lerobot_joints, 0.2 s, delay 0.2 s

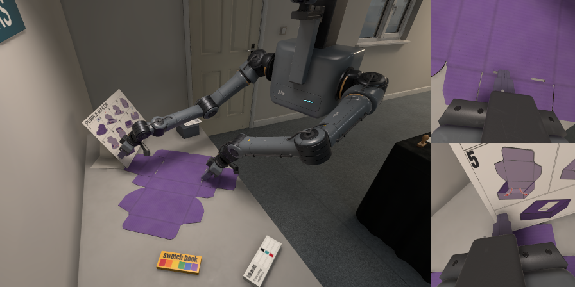R joints 41 25 -17 53 7 -67 51, 703 -531 79, 38 -52 -77, -81 -59 0, 0. L joints 72 2 -109 83 -31 -28 102, 461 -183 21, 33 -49 -81, -83 -56 0, 0. Torso joints 410. Base. Camera 1001 453 760, -58 -60 -55, -73 68 2
{"right_j1.pos": 40.6, "right_j2.pos": 25.5, "right_j3.pos": -17.3, "right_j4.pos": 53.3, "right_j5.pos": 6.8, "right_j6.pos": -67.0, "right_j7.pos": 50.7, "right_grip.pos": 0, "left_j1.pos": 72.2, "left_j2.pos": 1.7, "left_j3.pos": -109.4, "left_j4.pos": 83.4, "left_j5.pos": -31.5, "left_j6.pos": -27.8, "left_j7.pos": 102.1, "left_grip.pos": 0, "t1.pos": 409.8, "forward.pos": 0.0, "left.pos": 0.0, "turn_left.pos": 0.0}

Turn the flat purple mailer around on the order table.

{"right_j1.pos": 41.3, "right_j2.pos": 25.6, "right_j3.pos": -17.1, "right_j4.pos": 52.3, "right_j5.pos": 6.6, "right_j6.pos": -66.7, "right_j7.pos": 50.4, "right_grip.pos": 0, "left_j1.pos": 71.5, "left_j2.pos": 1.2, "left_j3.pos": -110.1, "left_j4.pos": 82.3, "left_j5.pos": -32.3, "left_j6.pos": -27.4, "left_j7.pos": 102.2, "left_grip.pos": 5, "t1.pos": 408.7, "forward.pos": 0.0, "left.pos": 0.0, "turn_left.pos": 0.0}
